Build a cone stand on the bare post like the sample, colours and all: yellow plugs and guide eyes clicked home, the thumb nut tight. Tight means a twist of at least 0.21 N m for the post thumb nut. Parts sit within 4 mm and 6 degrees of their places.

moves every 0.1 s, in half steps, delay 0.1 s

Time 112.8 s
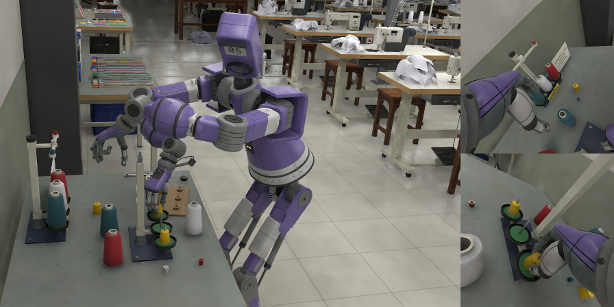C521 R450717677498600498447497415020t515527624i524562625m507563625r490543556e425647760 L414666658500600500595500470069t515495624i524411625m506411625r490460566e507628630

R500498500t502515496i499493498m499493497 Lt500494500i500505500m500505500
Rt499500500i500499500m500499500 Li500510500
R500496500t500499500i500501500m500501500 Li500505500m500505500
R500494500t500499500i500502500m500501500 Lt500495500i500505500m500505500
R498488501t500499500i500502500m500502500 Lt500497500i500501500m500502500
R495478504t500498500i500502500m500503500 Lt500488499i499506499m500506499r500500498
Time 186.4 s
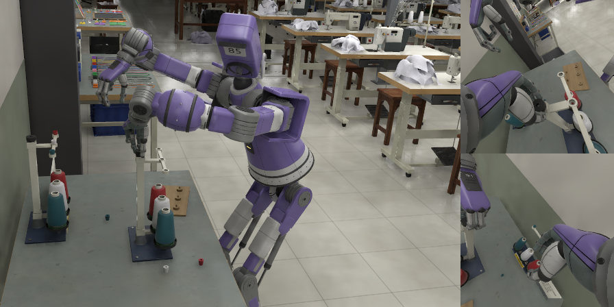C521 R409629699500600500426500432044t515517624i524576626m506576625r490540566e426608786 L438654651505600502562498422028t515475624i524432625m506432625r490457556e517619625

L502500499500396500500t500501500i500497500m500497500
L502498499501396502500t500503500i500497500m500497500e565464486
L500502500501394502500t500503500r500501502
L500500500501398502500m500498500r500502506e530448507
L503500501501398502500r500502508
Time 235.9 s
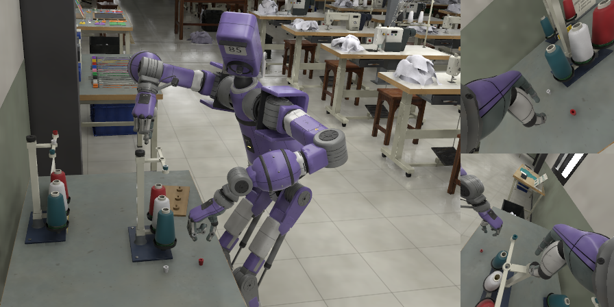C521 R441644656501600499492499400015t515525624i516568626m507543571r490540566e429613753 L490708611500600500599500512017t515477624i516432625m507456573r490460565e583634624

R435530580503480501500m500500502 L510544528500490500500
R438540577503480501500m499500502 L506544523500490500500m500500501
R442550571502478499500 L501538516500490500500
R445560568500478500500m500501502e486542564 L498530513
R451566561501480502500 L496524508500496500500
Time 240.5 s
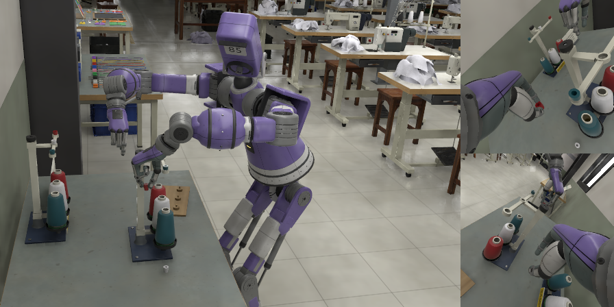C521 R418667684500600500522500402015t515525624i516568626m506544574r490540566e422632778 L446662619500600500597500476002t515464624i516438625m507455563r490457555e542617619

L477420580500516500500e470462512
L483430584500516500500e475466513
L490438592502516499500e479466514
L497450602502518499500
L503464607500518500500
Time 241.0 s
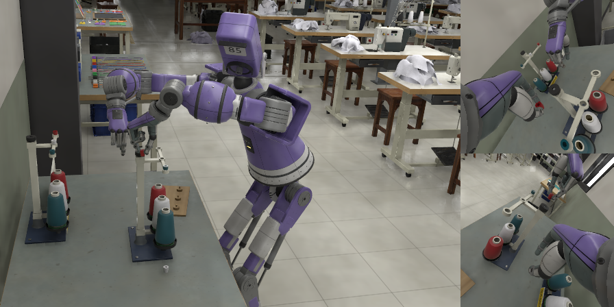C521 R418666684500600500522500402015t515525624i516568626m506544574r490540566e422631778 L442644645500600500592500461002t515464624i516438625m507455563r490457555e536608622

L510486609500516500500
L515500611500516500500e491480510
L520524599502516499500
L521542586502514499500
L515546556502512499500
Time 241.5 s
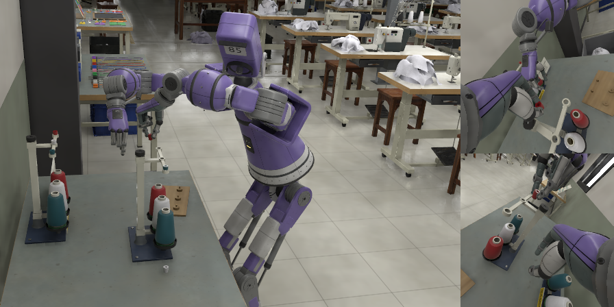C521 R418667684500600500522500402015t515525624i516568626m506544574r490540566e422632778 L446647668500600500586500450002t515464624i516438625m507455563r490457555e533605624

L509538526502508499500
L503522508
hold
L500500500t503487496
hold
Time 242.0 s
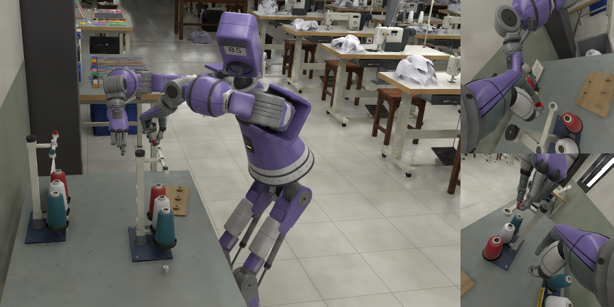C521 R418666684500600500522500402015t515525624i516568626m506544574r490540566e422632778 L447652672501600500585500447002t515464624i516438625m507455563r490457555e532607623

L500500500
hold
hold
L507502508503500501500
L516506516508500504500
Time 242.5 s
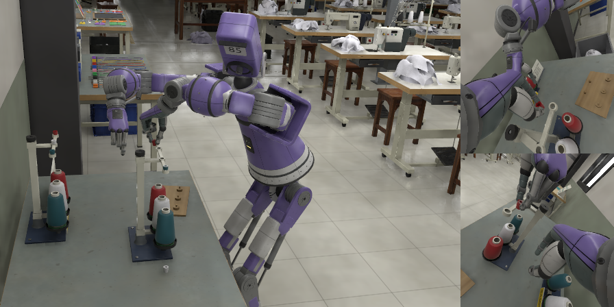C521 R418667684500600500522500402015t515525624i516568626m506544574r490540566e422632778 L447653673500600501585500447002t516464624i516438625m507455563r490457555e532607623

L517508518508500504500
L513510512507500502500
L510512509
L506512506504500501500
L503510503
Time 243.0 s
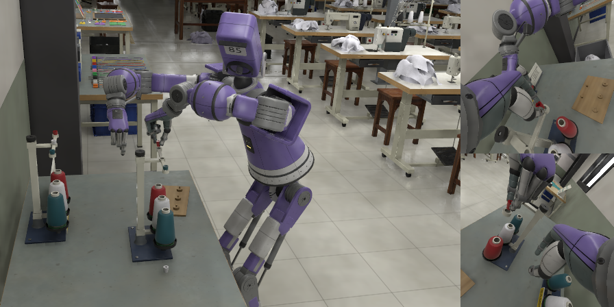C521 R418667684500600500522500402015t515525624i516568626m506544574r490540566e422632778 L450655676498600506585505447002t516464624i516438625m507455563r490457555e535610622

L500508500
L500506500
L500506500e501494502
L500506500
L500506500
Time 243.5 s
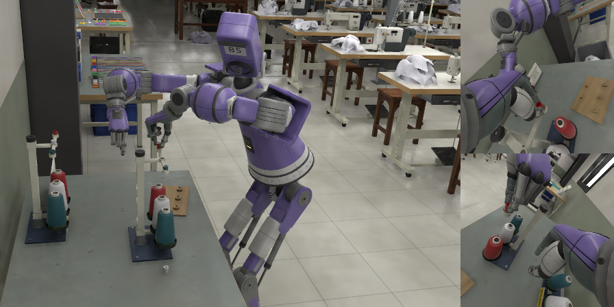C521 R418667684500600500522500402015t515525624i516568626m506544574r490540566e422632778 L450657676498600507585505447002t516464624i516438625m507455563r490457555e535610622

L500506500
hold
hold
L501498502
L500492500
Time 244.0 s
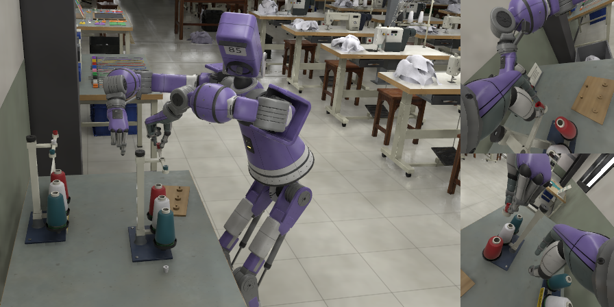C521 R418667684500600500522500402015t515525624i516568626m506544574r490540566e422632778 L450657676498600507585505447002t515464624i515438625m507455563r490457555e535610622

L500492500
L498496501
L498502501
L498506501
L499508498
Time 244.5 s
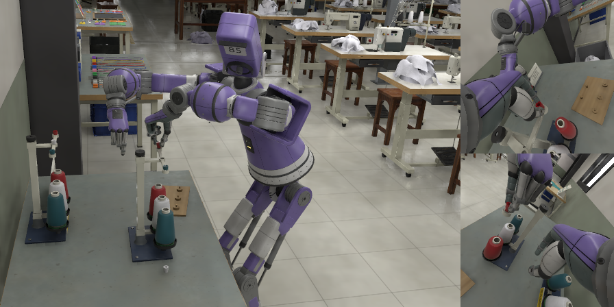C521 R418667684500600500522500402015t515525624i516568626m506544574r490540566e422632778 L450656676498600507585505447002t516464624i516439625m507455563r490457555e535610622

L500508500
L500506500t501487496
hold
hold
L500498500
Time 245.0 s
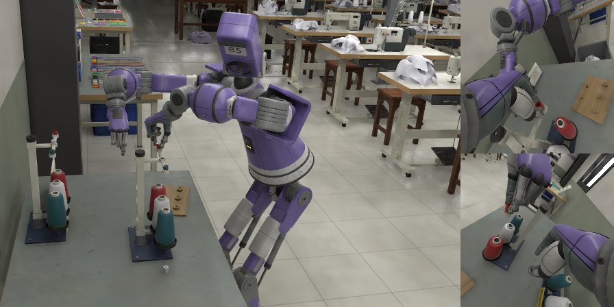C521 R418666684500600500522500402015t515525624i516568626m506544574r490540566e422632778 L450657676498600507585505447002t515464624i516439624m507455563r490457555e535610622

L500492500
L500492500
hold
L499502498
L499506498
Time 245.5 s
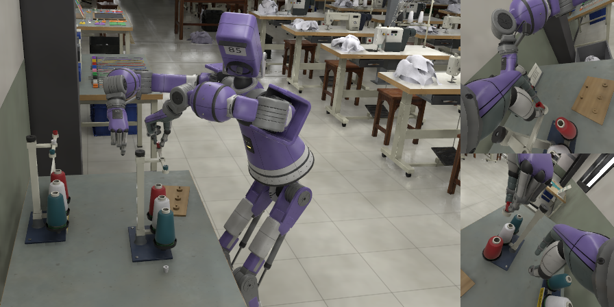C521 R418666684500600500522500402015t515525624i516568626m506544574r490540566e422632778 L450656676498600507584505447002t515464624i516439624m507455563r490457555e535610622

L500510500
L500508500
L500506500
hold
hold
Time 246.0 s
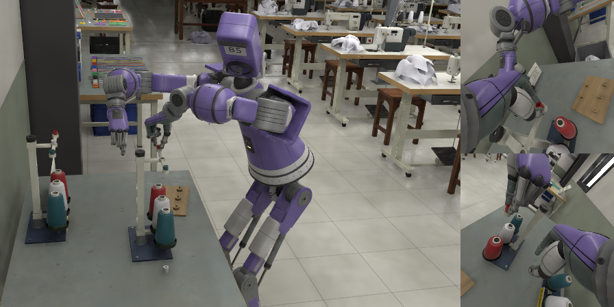C521 R418667684500600500522500402015t515525624i516568626m506544574r490540566e422632778 L450657676498600507585505447002t515464624i516439624m507455563r490457555e535610622

hold
Lt502478491i503519493r500500501
L500502500t503471487i505526489
L500508500t504470486i505527488
L500514500
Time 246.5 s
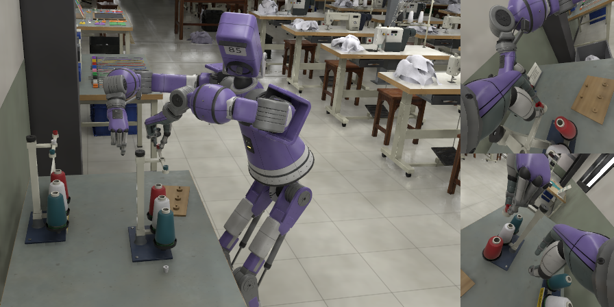C521 R418666684500600500522500402015t515525624i516568626m506544574r490540566e422632778 L450658676498600507585505447001t515463624i516439625m507455563r490457556e535611622

L500518500
L500522500r500500499
L500522500
hold
L500512500
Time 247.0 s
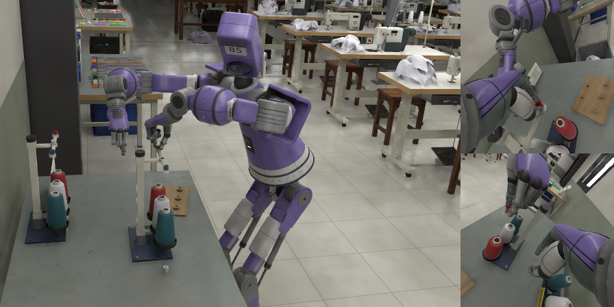C521 R419666684500600500522500402015t515525624i516568626m506544574r490540566e422632778 L450659676497600507585506447001t515462623i516439625m507455563r490457555e535611621

L502504499
L500496500
L500492500
L500492500
hold
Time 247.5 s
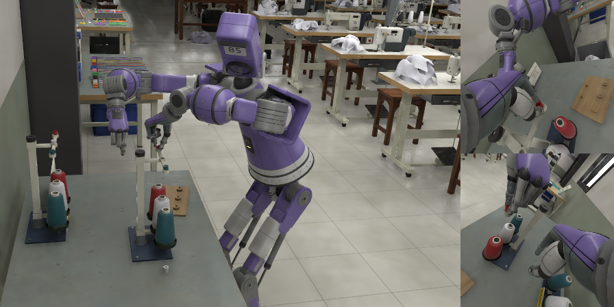C521 R418666684500600500522500402015t515525624i516568626m506544574r490540566e422632778 L450658676498600507585505447001t515463624i516439625m507455563r490457555e535611622

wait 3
L500492500t502485495i502514495
Lt500499500i500501500
L500490500t500501500i500499500
L502488499t500501500i500498500e501488504
L502482499t500501499i500498499
L499472496t500502500i500497500
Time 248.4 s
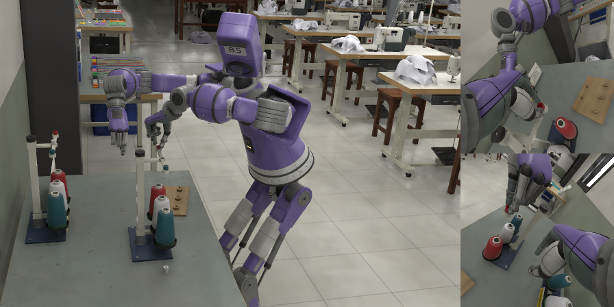C521 R418666684500600500522500402015t515525624i516568626m506544574r490540566e422632778 L450656676498600507585505447004t515465624i516437625m507455563r490457555e535609622

L492446484t500511500i499491500m500501504r500502504
L485424463497498499500t500513501i499491501m500502507r500501505
L482426436497496499500t500511500i499494500m500502508r500501505
L482446411497494499500m499500506r500501506e509492501
L489480394500492500500m499499504r500501505e515506495
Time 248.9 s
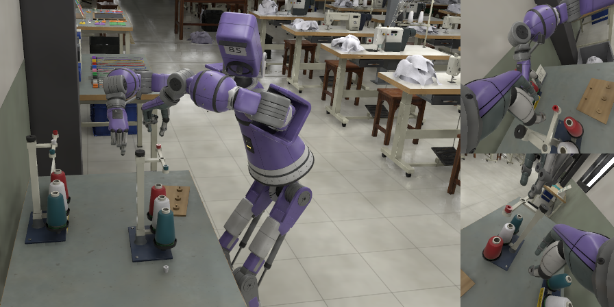C521 R418667684500600500522500402015t515525624i516568626m506544574r490540566e422632778 L447640664498600506586504449021t515478624i515427625m507457571r490459561e536606623

L494504386498492501500m500499503r500501504e518520490
L501530387497494499500e517528488
L504544391497494499500m500500501r500500501e515530488
L508556400497492499500r500500501e519532489
L511566403497492499500e518534490
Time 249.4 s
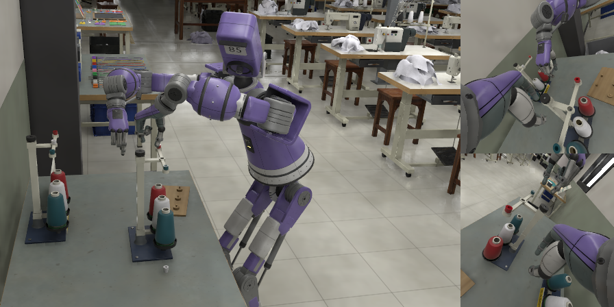C521 R418667684500600500522500402015t515525624i516568626m506544574r490540566e422632778 L447645638498600505588504453022t515479624i515427625m506456574r490460565e540613620

L513576411497494499500
L516584418497494499500
L517592428496492501500
L518596437496492501500
L520600447497494499500e513534495
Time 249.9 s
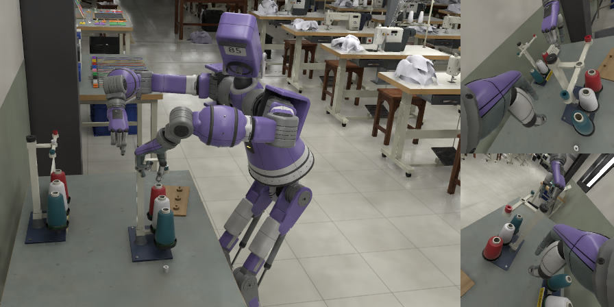C521 R418666684500600500522500402015t515525624i516568626m506544574r490540566e422632778 L451666617498600503591503459022t515479624i515427625m506456574r490460566e545623618

L522606454497494499500e511532496
L523608462497494499500e509536497
L523612469497492499500e508540497
L521610474498492501500e504540499
L521614482498494501500e504542501
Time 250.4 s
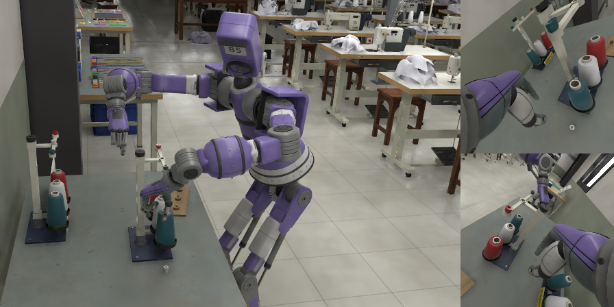C521 R418666684500600500522500402015t515525624i516568626m506544574r490540566e422632778 L456694607500600501594501465022t515479624i515427625m506456574r490460566e546633617

L522612490498494501500e503542501
L520608497497494499500e499542503
L514580504498494501500e499530503
L509554507498496501500
L504524505
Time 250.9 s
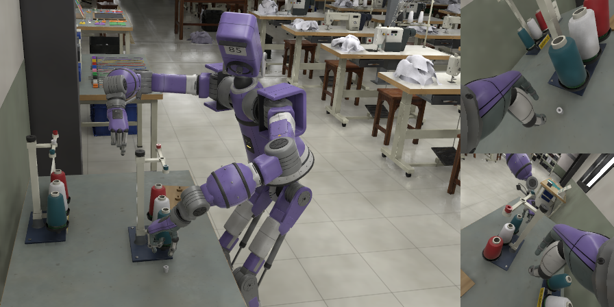C521 R418666684500600500522500402015t515525624i516568626m506544574r490540566e422631778 L461720605500600500595500470022t515479624i515427625m506456574r490460566e547641618

hold
L500500500
hold
hold
hold
L503522508t501496500i500504500
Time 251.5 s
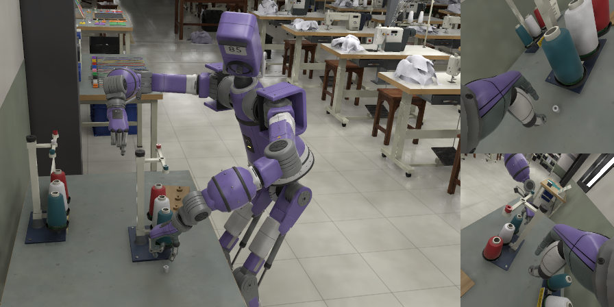C521 R418667684500600500522500402015t515525624i516568626m506544574r490540566e422631778 L461721606500600500595500470022t515479624i515427625m506456574r490460566e547642618

L504542518502500499500
L506556523t500496500
L505550521t500497500i500504500
L506540517t500497500i500504500
L504526511t500497500i500504500
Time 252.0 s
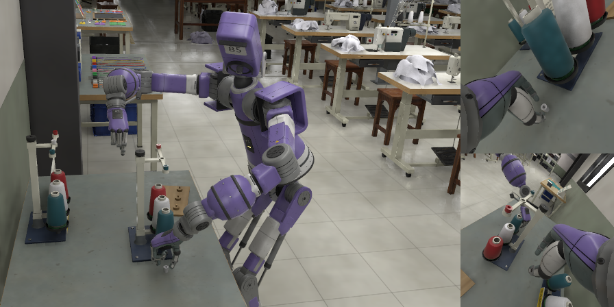C521 R418667684500600500522500402015t515525624i516568626m506544574r490540566e422631778 L463732610500600500595500470014t515474624i515432625m506457574r490460566e546647619

L502514506t500497500i500504500
Lt500497500i500504500
Lt500496500i500504500
Li500504500
Lt500497500i500504500
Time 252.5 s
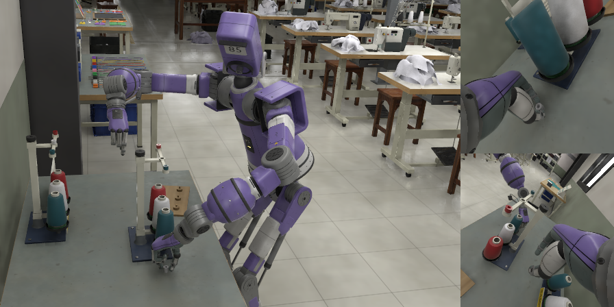C521 R418667684500600500522500402015t515525624i516568626m506544574r490540566e422631778 L463734611500600500595500470007t515469624i516438625m506457574r490460566e545648619

Lt499496500i500504500
Li500505500
Lt500496499i500504499
L500498500t502491497i502509496m500500497r500500497
L500486500t502486495i502513494
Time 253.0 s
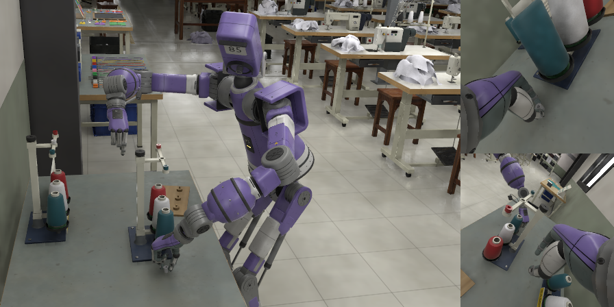C521 R418667684500600500522500402015t515525624i516568626m506544574r490540566e422631778 L463734611500600500595500470004t515467624i516441625m506456573r490460566e546648619

L498466501500498500500m500500497r500500497
L494436500t502486496i502513496m500500497r500500497e510458492
L491412503500496500500m500500497r500500497
L484398503500494500500m500500497r500500497
L479394507499492498500
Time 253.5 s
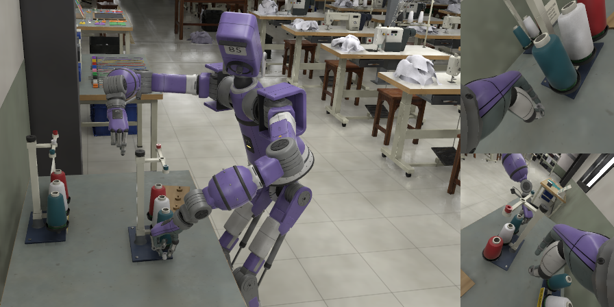C521 R418667684500600500522500402015t515525624i516568626m506544574r490540566e422632778 L461717611499600500596501472003t515466624i516441625m506456569r490460560e549638617

L475394507501492497500m500500497r500499497
L471392508502492499500e496450499
L470394510500492500500
L465392514500492500500m500500497r500499498
L465398516500492500500
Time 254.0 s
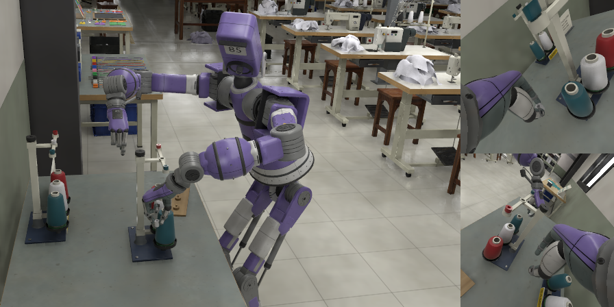C521 R418667684500600500522500402015t515525624i516568626m506544574r490540566e422632778 L453687614500600500598500480003t515466624i516441625m506456565r490458557e548627617

L462396518500492500500
L462398526500492500500e474454509
L463400534500492500500e470448510
L473408552500492500500
L489418567500492500500
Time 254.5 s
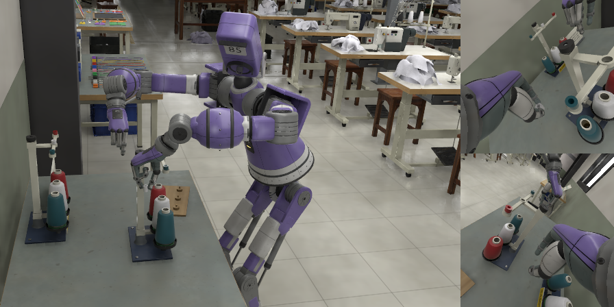C521 R418667684500600500522500402015t515525624i516568626m506544574r490540566e422632778 L445664622500600500599500487003t515466624i516441625m506456563r490458556e542616619

L509432581500492500500
L527452590500492500500
L539466594502492499500
L543478587502492499500e525476506
L535492564
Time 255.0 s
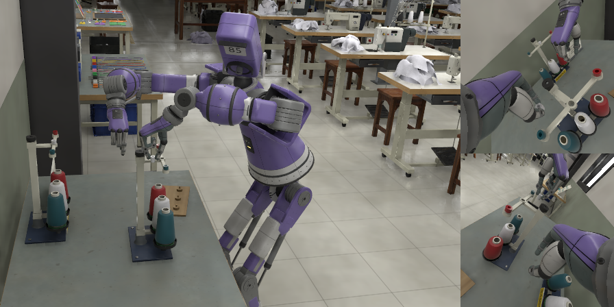C521 R418666684500600500522500402015t515525624i516568626m506544574r490540566e422632778 L451652644500600500600500494003t515466624i516441625m506456563r490458556e547608621

L525502542
L511506519501498497500
hold
L500500500
hold
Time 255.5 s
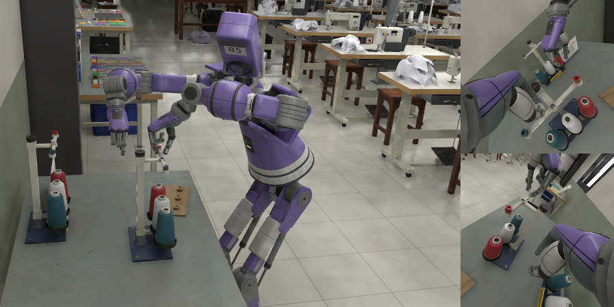C521 R418667684500600500522500402015t515525624i516568626m506544574r490540566e422632778 L454652649500600500600500496003t515466624i516441625m506456563r490458556e549607621

hold
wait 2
L500504513498500501500
L502506523e490512497
L501508527498500501500
L501510521498500501500
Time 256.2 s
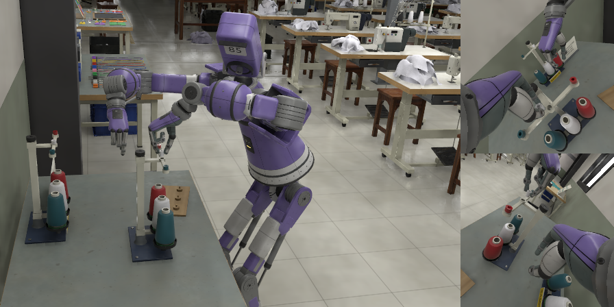C521 R418667684500600500522500402015t515525624i516568626m506544574r490540566e422632778 L455654653500600499600500496003t515466624i516441625m506456563r490458556e547609621

L501510515
L501512508
L499510504
L501506502
L500506500
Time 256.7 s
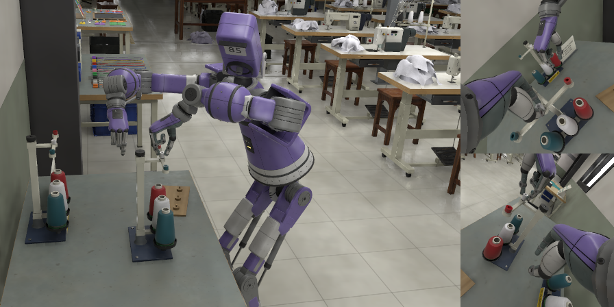C521 R418667684500600500522500402015t515525624i516568626m506544574r490540566e422632778 L455656655500600499600500496003t515466624i516441625m506456563r490458556e547609621

L500508500
L500508500
L500506500
hold
hold
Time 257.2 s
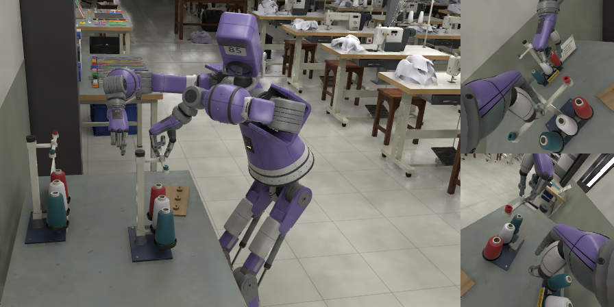C521 R418667684500600500522500402015t515525624i516568626m506544574r490540566e422632778 L455657655500600499600500496003t515466624i516441625m506456563r490458556e546610620

hold
Lt504479492i504520492m500499500
L500502500t505471487i505527487r500499500
L500508500i504528486
L500514500t505471487i503529485
L500520500t506471487m500500499
